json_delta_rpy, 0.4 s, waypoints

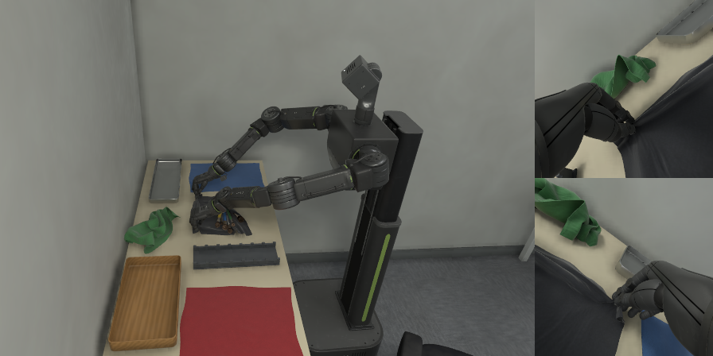R 655 -237 25, 18 13 -98, 98 -5 17, 0, tips 15 43 104, 21 47 107, 4 40 104, -11 38 102, -23 40 92. L 660 -23 25, 17 -11 -98, -98 5 -17, 0, tips 13 -34 105, 19 -44 106, 4 -41 105, -10 -38 102, -23 -40 92. Base. Camera 636 1297 1069, -16 -84 -52, -99 14 7

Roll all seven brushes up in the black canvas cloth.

{"right": {"position": {"x": -2.1, "y": -0.7, "z": -7.3}, "rotation": {"roll": -0.1, "pitch": 0.0, "yaw": 0.0}, "thumb": {"thumb_x": -0.3, "thumb_y": 14.5, "thumb_z": -6.2}, "index": {"index_x": -4.1, "index_y": -14.5, "index_z": -4.9}, "middle": {"middle_x": 0.2, "middle_y": -1.7, "middle_z": -1.0}, "ring": {"ring_x": 0.0, "ring_y": -0.5, "ring_z": -0.1}, "little": {"little_x": 0.1, "little_y": 0.0, "little_z": 0.0}}, "left": {"position": {"x": -2.2, "y": 0.0, "z": -7.0}, "rotation": {"roll": 0.5, "pitch": 0.2, "yaw": 0.0}, "grip": 0.01, "thumb": {"thumb_x": 2.8, "thumb_y": -27.6, "thumb_z": -13.8}, "index": {"index_x": -2.8, "index_y": 17.9, "index_z": -8.2}, "middle": {"middle_x": 0.6, "middle_y": 6.9, "middle_z": -3.9}, "ring": {"ring_x": 0.1, "ring_y": 0.3, "ring_z": -0.3}, "little": {"little_x": 0.1, "little_y": 0.0, "little_z": 0.0}}, "base": {"forward": 0.0, "left": 0.2, "turn_left": 0.0}}
